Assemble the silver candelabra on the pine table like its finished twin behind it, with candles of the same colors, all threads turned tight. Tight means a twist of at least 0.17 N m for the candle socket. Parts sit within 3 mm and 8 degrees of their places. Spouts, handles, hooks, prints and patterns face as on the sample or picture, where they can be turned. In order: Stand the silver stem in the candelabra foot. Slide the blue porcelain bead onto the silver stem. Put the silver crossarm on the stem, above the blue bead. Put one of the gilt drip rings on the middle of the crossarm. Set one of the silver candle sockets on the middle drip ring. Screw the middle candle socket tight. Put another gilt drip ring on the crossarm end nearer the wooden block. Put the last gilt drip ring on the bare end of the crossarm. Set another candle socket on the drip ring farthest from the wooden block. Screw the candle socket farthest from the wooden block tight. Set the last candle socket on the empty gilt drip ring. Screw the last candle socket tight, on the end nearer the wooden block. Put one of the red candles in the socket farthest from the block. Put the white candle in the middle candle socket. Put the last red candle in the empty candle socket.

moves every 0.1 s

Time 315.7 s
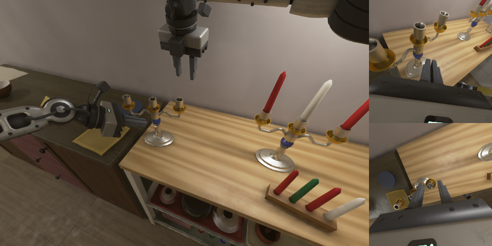C543 R504551357507597521589504454036e559500303 L470585341575553540547499412003e384540266 E495543

R510474506511490495500e507492497 L536486481492495511500e515462525
R510474506511491495500e511484490 L540499482492494511500
R511473506511490495500 L542511484493493511500
R511471505512490495500 L543520485494494510500
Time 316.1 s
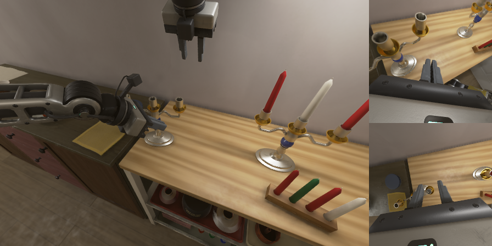C543 R508539359510592539595503468036e564493299 L486581333562569538554498416003e393527279 E495543

R509475505511491496500 L543526486494494509500
R507479504509493497500 L542528487494494508500
R504486503506495497500 L537525489495495507500
R502492502503497498500 L529520491497496505500
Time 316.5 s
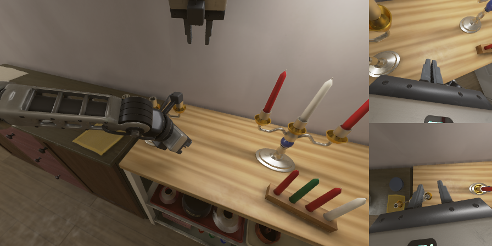C543 R512528361510584554598500482036e569489296 L507593326547581536562499421003e412531293 E495543

R501497501 L519514494498498504500
L511508496499499502500
L506504498499499501500
hold
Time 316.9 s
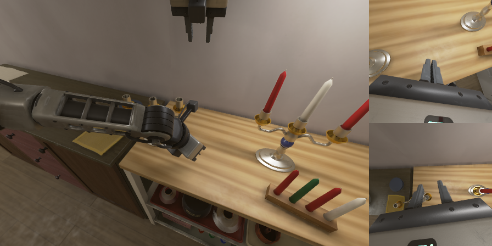C543 R512527361510583555598500483036e569489295 L513597324543583535564500423003e420534296 E495543

R500500500
hold
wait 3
R500500499
hold
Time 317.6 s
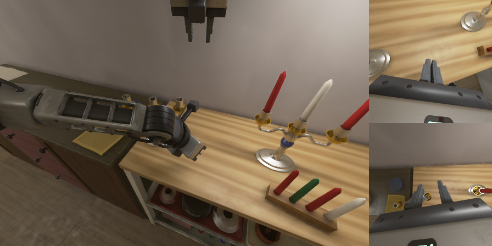C543 R512527361510583555598500483036e569489295 L513597324543583535564500423003e420534296 E495543

hold
hold
B500500495
B500500481
R501500500 B500500463
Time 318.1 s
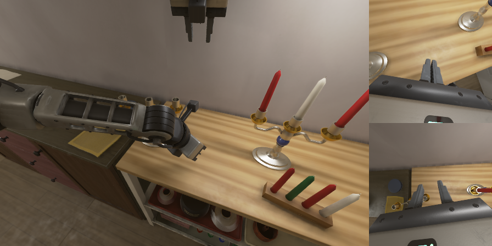C543 R512527361510583555598500483036e568489296 L513597324543583535564500423003e419534295 E495543

R502500500 B500500448
L502500499 B500500441
B500500440
L500500500 B500500446
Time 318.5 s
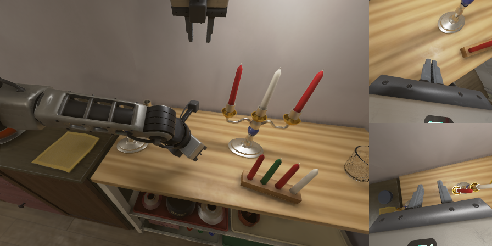C543 R513527361510583555598500483036e568489297 L513597324543583535564500423003e419534295 E495543

B500500458
B500500475
hold
R498500500 L498500500
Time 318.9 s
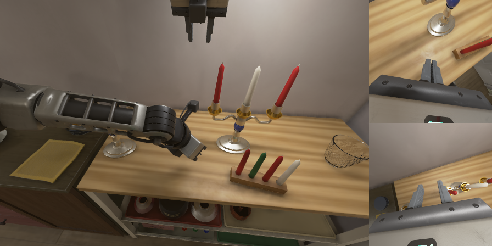C543 R513527361510583555598500483036e570489295 L513597324542583535564500423003e420534297 E495543

hold
L500500500
hold
hold
hold
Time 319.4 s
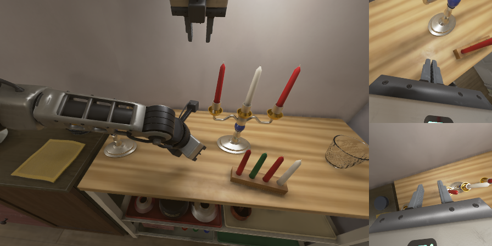C543 R512527361510583555598500483036e569489295 L513597324543583535564500423003e420534296 E495543

L510495496500505500524
L521488491500510500500
L530482487500514500500
L537478484500517500500
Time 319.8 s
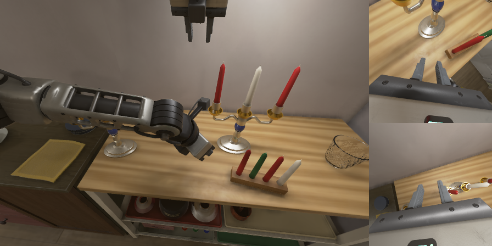C543 R512527361510583555598500483036e569489295 L521593321547583529553500415027e425531298 E495543

L540477482500519500500
L539477482500519499500
L532481485500516499500e523489503
L524485489500512499500e519491502
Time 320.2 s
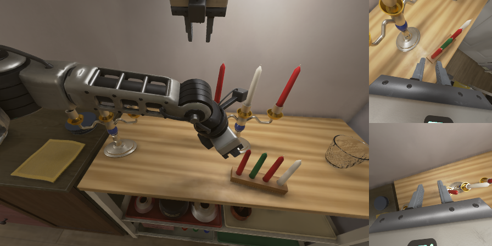C543 R512527361510583555598500483036e569489295 L537583313553583516528500404027e437526300 E495543

L516491493500507500500e511497501
L509495496500504500500
hold
hold
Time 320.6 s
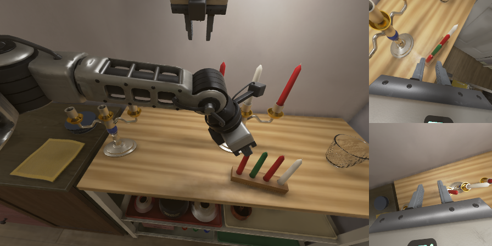C543 R512526361510583555598500483036e569488295 L542579311555583511521500402027e440525301 E495543

hold
hold
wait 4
L503508501
L507517502
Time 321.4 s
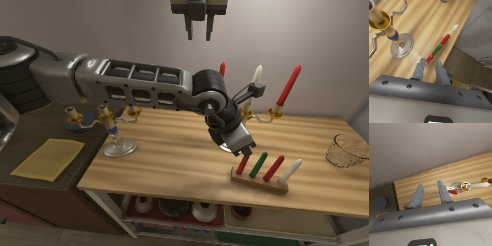C543 R512526361510583555598500483036e569488295 L542581312555583512521500402027e441526301 E495543

L509523502
L509523502501500500500
L509520502
L507517502
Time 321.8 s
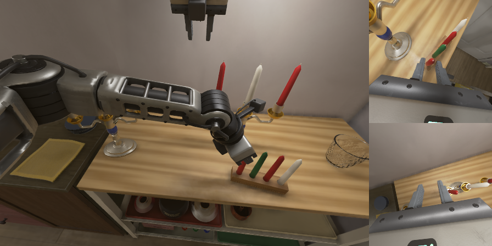C543 R512526361510583555598500483036e569488295 L546590312555583512521500402027e446531301 E495543

L505513501
L503508501
L502504501
hold
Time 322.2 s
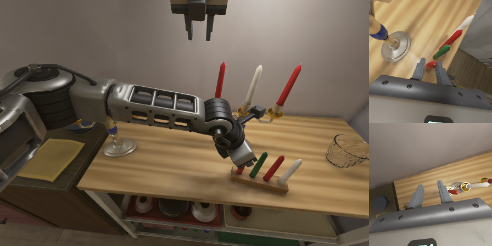C543 R512526361510583555598500483036e569488295 L548595313555583512521500402027e448534301 E495543

hold
L499499500500500500473
hold
L500500500
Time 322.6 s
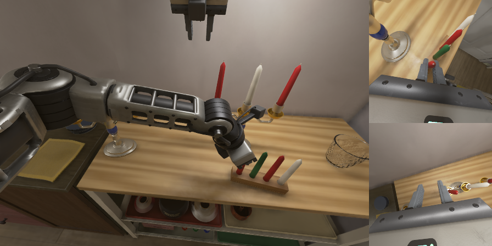C543 R512526361510583555598500483036e569488295 L548595313555583512521500402013e447534301 E495543

hold
hold
hold
L500491500
L500481500
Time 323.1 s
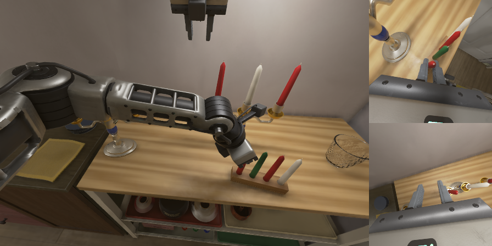C543 R512526361510583555598500483036e569488295 L548592313555583512521500402013e447533301 E495543

L496472500
L490468501
L474470505500499500500
L459476507500498500500
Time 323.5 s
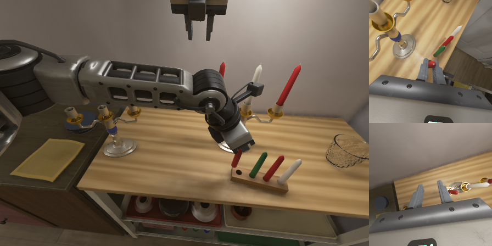C543 R512526361510583555598500483036e569488295 L540579314554583513522501402013e441526301 E495543

L451480508499498500500
L449482509499498500500e452490488
L449484508500498500500e452490484
L449484508500498500500
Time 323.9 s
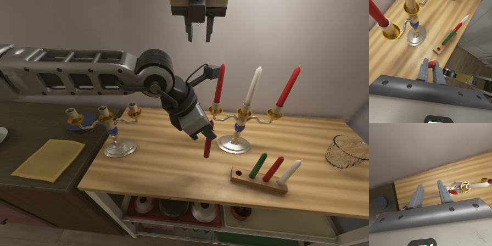C543 R512527361510583555598500483036e569488295 L517572318554583515525501403013e419523296 E495543

L449484509
L450483509500498500500
L450483509
L449483508500498501500
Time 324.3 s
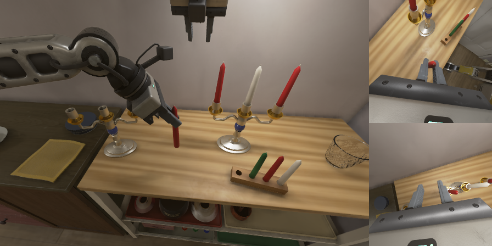C543 R512527361510583555598500483036e569489295 L498565321554583516528501404013e401522285 E495543

L449483509499498500500
L450484509499498500500e473497472
L450484509500498500500
L450483509500498500500
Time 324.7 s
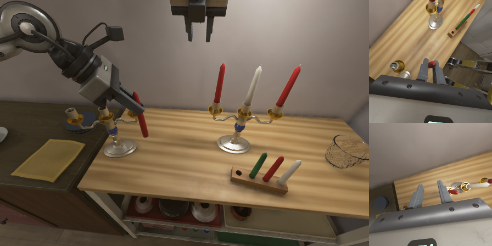C543 R512527361510583555598500483036e569489295 L472557325554583518531500405013e388522273 E495543

L449483509500498501500
L449483509500498501500
L449483508500497500500
L450483509
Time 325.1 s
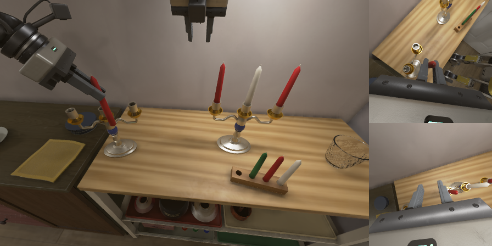C543 R512527361510583555598500483036e569489295 L452550329553583519534500406013e381523262 E495543

L450484509500498500500
L450484509500498501500
L449483509500498501500e497495492
L449483509500498500500e498493493
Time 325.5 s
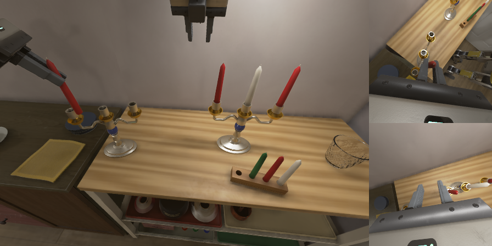C543 R512527361510583555598500483036e569489295 L430543333552583520536500407013e379522257 E495543

L449484509500497500500
L451487508
L463499506500498501500
L478511504500498501500
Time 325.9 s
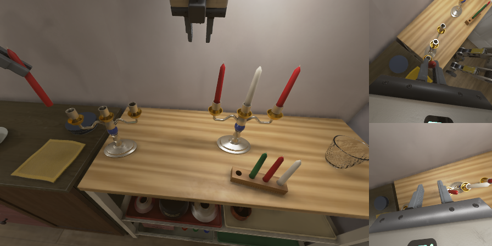C543 R512527361510583555598500483036e569489295 L410539336552583522540500408013e379521257 E495543

L490514503
L497510501500499500500
L500505500
hold
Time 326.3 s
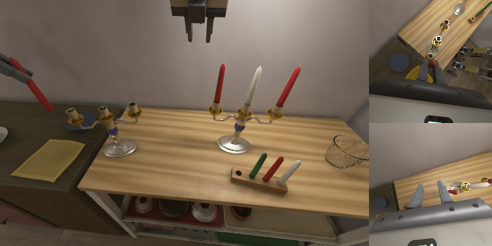C543 R512527361510583555598500483036e569489295 L407543336551583523541500409013e378522256 E495543

hold
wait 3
L507501502
L515501505
L520501506
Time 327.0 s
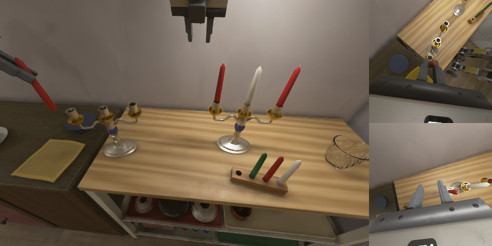C543 R512527361510583555598500483036e569489295 L410543338551583523541500409013e379522257 E495543

L522501506
L518500505
L512500503
L505502501
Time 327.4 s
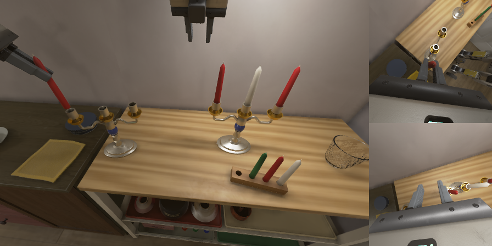C543 R512527361510583555598500483036e569489295 L418544340551583523541500409013e380522260 E495543

L501505500
L500507500
L500509500
L499510500
